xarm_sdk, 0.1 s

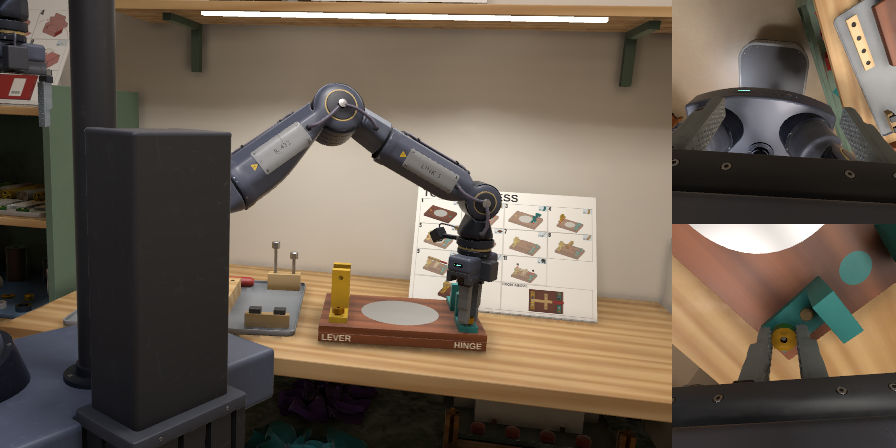R -252 -642 65, 1 2 -100, -6 -100 -2, 22. L 303 -53 404, 0 0 -100, 0 -100 0, 110. Base. Camera -739 433 436, 59 -78 -17, -79 -61 4
right.set_servo_cartesian([-252.0, -642.3, 65.2, -178.9, -0.2, -3.4])
right.set_gripper_position(172)
left.set_servo_cartesian([303.1, -53.5, 403.7, -179.9, 0.1, 0.0])
left.set_gripper_position(850)
base.move(0.0, 0.0, 0.0)

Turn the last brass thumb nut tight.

right.set_servo_cartesian([-251.9, -642.1, 65.2, -179.2, 0.1, -27.4])
right.set_gripper_position(2)
left.set_servo_cartesian([303.0, -53.5, 403.8, -179.9, 0.2, 0.0])
base.move(0.2, 0.1, 0.0)
